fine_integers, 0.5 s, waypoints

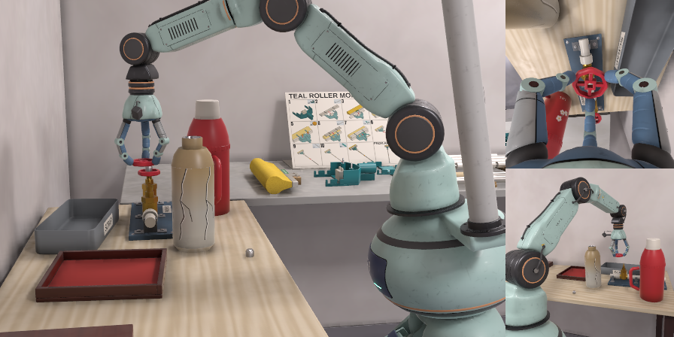R 554 -158 962, 0 0 -100, 86 -51 0, 51, tips 0 -32 146, 29 17 146, -29 17 146. Base. Camera 373 1413 1227, -5 -98 -18, -100 5 0
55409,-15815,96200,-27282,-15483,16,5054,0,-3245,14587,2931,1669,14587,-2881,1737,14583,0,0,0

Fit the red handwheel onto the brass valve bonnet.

54697,-19187,93515,-25728,-17997,53,3596,0,-1812,14108,986,420,13787,-832,682,13785,-3,4,0
